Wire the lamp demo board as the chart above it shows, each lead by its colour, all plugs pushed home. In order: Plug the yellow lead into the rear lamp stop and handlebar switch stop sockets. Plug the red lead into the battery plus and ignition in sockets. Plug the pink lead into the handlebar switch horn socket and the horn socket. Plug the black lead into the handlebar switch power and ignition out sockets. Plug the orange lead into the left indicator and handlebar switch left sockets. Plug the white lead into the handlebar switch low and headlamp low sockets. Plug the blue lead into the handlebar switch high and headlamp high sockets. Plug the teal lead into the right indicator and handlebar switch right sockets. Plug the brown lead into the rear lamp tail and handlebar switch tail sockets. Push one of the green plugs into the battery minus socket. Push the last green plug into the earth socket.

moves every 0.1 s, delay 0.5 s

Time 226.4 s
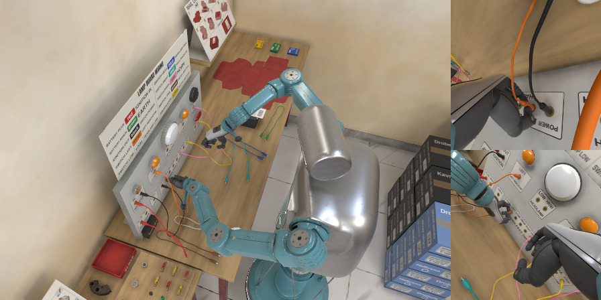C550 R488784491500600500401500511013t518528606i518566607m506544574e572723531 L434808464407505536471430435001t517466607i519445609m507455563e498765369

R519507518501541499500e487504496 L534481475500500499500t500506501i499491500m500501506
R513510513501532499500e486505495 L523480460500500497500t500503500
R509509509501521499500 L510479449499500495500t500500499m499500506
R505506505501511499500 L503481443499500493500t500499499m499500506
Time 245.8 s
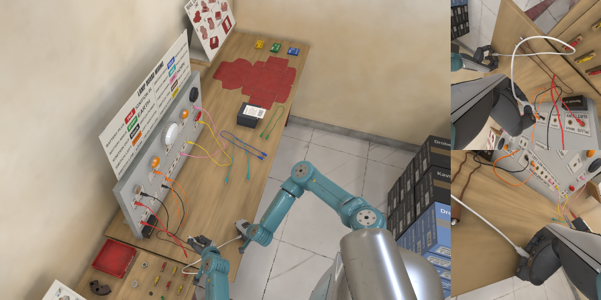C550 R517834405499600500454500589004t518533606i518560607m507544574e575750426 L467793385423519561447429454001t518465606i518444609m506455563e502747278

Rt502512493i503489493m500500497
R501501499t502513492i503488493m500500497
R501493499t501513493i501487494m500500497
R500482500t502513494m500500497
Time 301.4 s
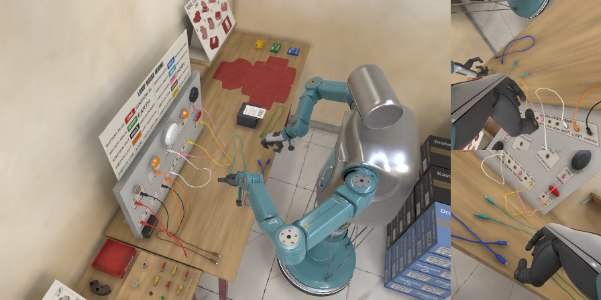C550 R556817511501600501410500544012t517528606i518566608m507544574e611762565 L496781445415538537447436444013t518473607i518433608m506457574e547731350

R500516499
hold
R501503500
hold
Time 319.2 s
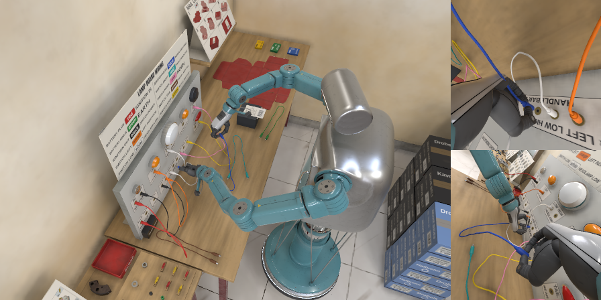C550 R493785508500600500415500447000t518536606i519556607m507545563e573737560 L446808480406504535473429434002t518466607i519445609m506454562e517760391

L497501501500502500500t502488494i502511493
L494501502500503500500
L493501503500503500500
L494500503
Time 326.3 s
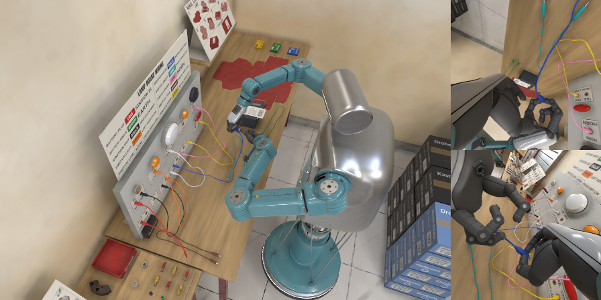C550 R510783516500600500424500434000t518536606i519556607m507545563e589736570 L520772506434500575447429454013t517473607i517433608m507457574e512749395

L491505511
L495501506
L498500502
hold
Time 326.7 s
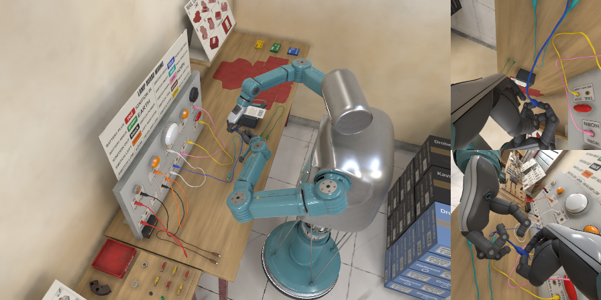C550 R510783516500600500424500435000t518535606i519556607m507545563e589736570 L515778512436493577448430451013t517473607i517433608m507457574e515755397

hold
Lt500498500i500503500
Lt500496500i500505500
Lt500496500
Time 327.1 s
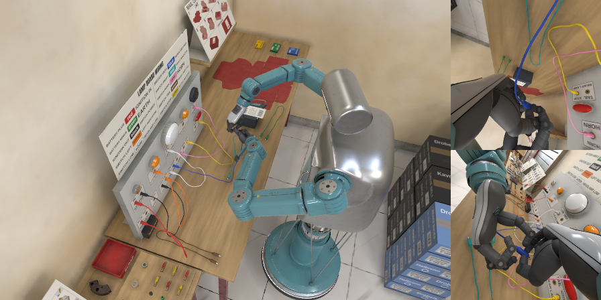C550 R510783516500600500424500434000t518535606i519556607m507545563e589736570 L512780515437492577449430451013t517473607i517433608m507457574e515755399

Lt500496500i500505500
Li500505500
Li500505500
Lt500498500i500505500
Lt500497500i500505500
Li500500499
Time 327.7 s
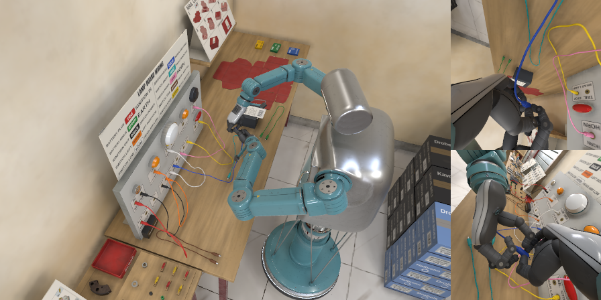C550 R510783516500600500424500435000t518535606i519556607m507545563e589736570 L512780515437492577449430451007t517469607i518438608m507457574e515755399

Lt501494496i501506496m500500499
Lt502487492i503513491m500500497
Lt503483489i504518488
Lm500500497
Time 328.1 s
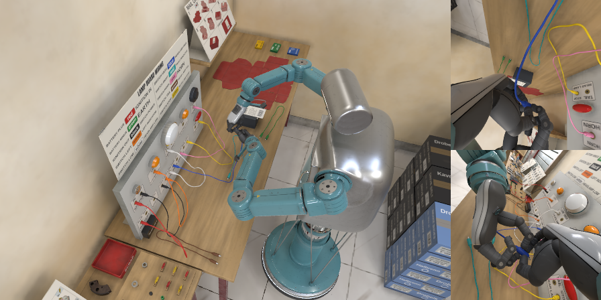C550 R510783516500600500424500435000t518535606i519556607m507545563e589736570 L513780515437492577449430451002t517467607i518443609m507457574e515755399

Lt502482490i504519488m500500497
Lm500500497
Lt502482489m500500497
Li504519487m500500497
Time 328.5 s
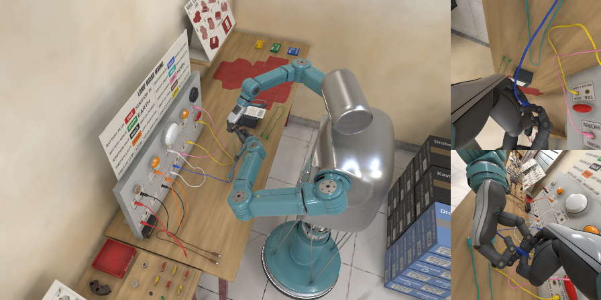C550 R510783516500600500424500434000t518535606i519556607m507545563e589736570 L512780515437492577449430451000t518465606i518443608m507457572e515755399

Rt500510496i502489492
Rt500503499i501496498 Lm500500497
Rt500499500i499500500
Rt500499500i497501500
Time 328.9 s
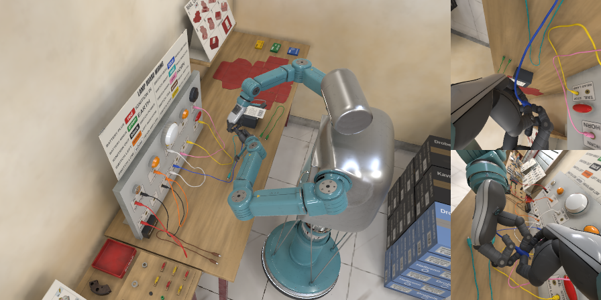C550 R510783516500600500424500434000t518535606i519556607m507545563e589736570 L513780515437493577449430451000t518465606i519443608m507457568e515755399

Rt500498500i499501499 Li504519486m500499498
Rt501497501i500502499
Rt500494500i499506500m500500502
Rt500493501i499509500m500499506
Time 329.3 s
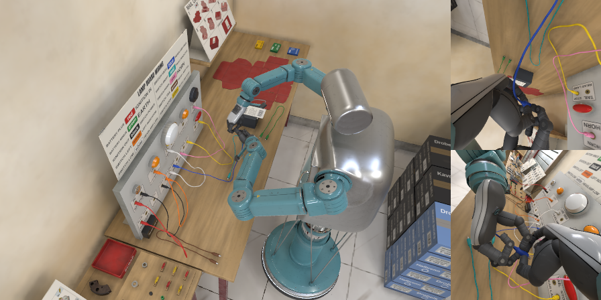C550 R510783516500600500424500435001t518535606i519557607m507545563e589736570 L513780515437493577449430451000t517465606i519443608m507457565e515755399

R500499500t499496500
Rt499499500i499503501m500500506
Ri500500501m500500506
hold
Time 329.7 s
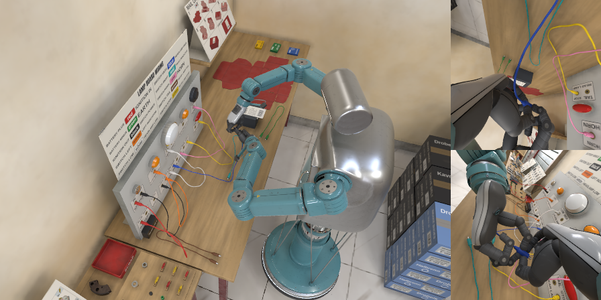C550 R510783516500600500424500434007t518531607i518560607m507545563e589736570 L512780515437492577449430451000t517465606i519444608m507456563e515755399

R500498500m500500503
R500488500
R499477500500501500500e498487501
R493471499500507500500
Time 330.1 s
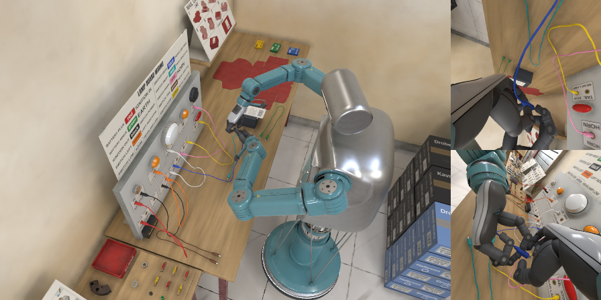C550 R510782516500600500424500435013t517527607i517567608m507544571e589736570 L512780515437492577449430451000t517465606i519444608m507456563e515755399

R485471498500515500500 L498500498
R476482496500525500500 L489498490500497500500
R470495495500532500500 L479496480499494499500
R471503495500532500500 L469494469498491498500
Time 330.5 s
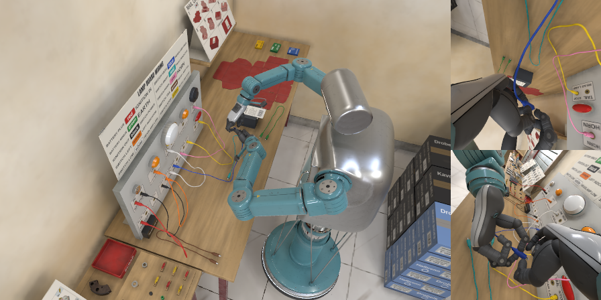C550 R510777516500600500424500435013t517527607i517566608m507544574e588734570 L512780515437492577449430451000t517465606i519444608m507456563e515755399

R476504497500528501500 L461492462498487498500
R487503498500517501500 L457491459498485498500
L455491458498485497500
R500501500 L454491458498485497500
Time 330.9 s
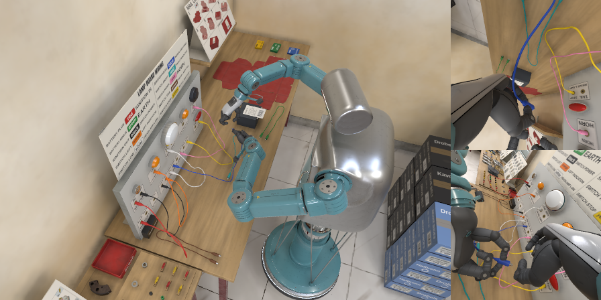C550 R501770514500600500407500464013t517527607i517566608m507544574e581729567 L508779511433493574450430449000t517465606i519444608m507456563e514754395

L452491461498485497500e498482476
L448494472498485497500e497482490
L444495487498486497500
L445497503499489498500
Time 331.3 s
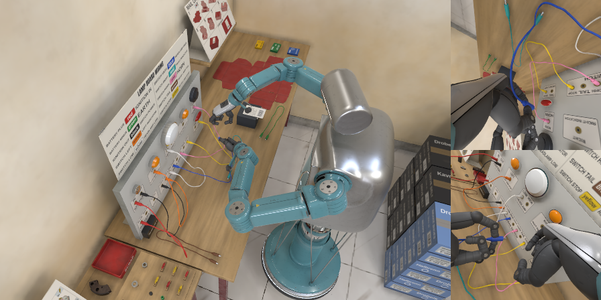C550 R495771513500600499401500490013t517527607i517566608m507544574e575729563 L489776493420498559459430442000t517465606i519444608m507456563e512749382

L450498513499493499500
L462500513500496499500
L474499510
L487500506
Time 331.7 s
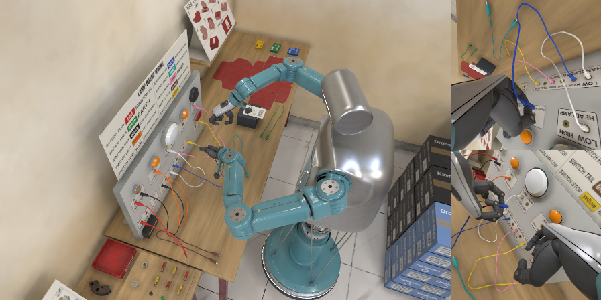C550 R495771513499600500401499490013t517527607i517566608m507544574e576729563 L466773480409503541469429436000t517465606i519444608m507456563e511742377

L496500502
hold
hold
hold
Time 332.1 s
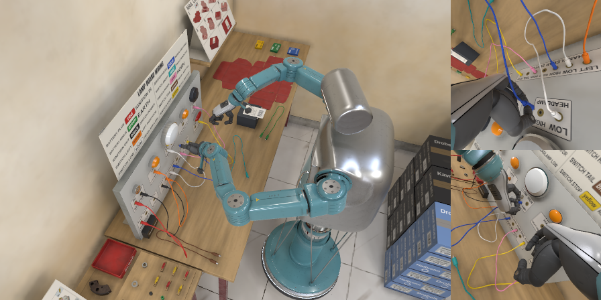C550 R495771513499600500401499489013t517527607i517566608m507544574e576729563 L449773484406505534473430434000t517465606i519444608m507456563e510739387

hold
hold
R501500501 Lt503483490m500499500
hold
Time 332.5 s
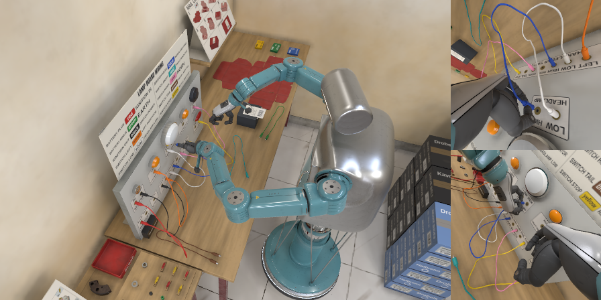C550 R495771513499600500401499489013t517527607i517566608m507544574e576729563 L448773485406505534472430434000t517465606i519444608m507456563e509739388

hold
hold
hold
hold
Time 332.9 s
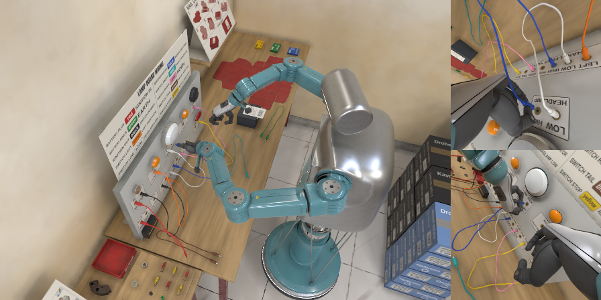C550 R495771513499600500401499489013t517527607i517566608m507544574e576729563 L448773485406505534472430434000t518465606i519444608m507455563e509739388

hold
L497500502500502501500
L493501504500504501500
L493501504500504501500
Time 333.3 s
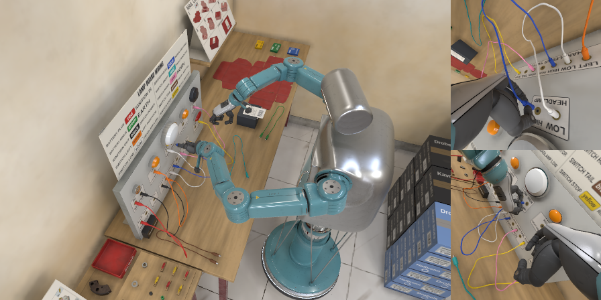C550 R495771514499600500401499489013t517527607i517566608m507544574e576729563 L448773485406505534472430434001t518465606i519444608m507455563e509739388

L494500503
L495500502
L496500502
L496500501
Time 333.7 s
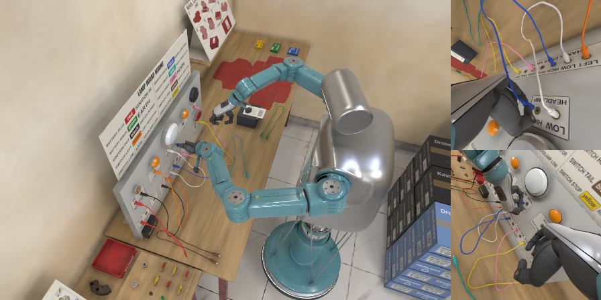C550 R495771514499600500401499489013t517527607i517566608m507544574e576729563 L447773486407504537471430435001t518465606i519444608m507455563e509738389

L496500501
R499501500 L494500501
L493500501
L492500501
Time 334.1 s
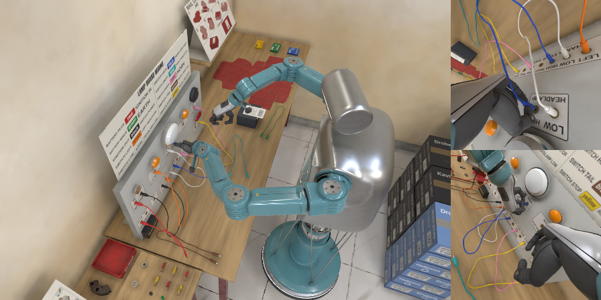C550 R495771514499600500401499489013t517527607i517566608m507544574e576729563 L444773487408503539471429436001t518465606i519444608m507455563e509737390

L492501501
L490501501
L489501501
L489501501
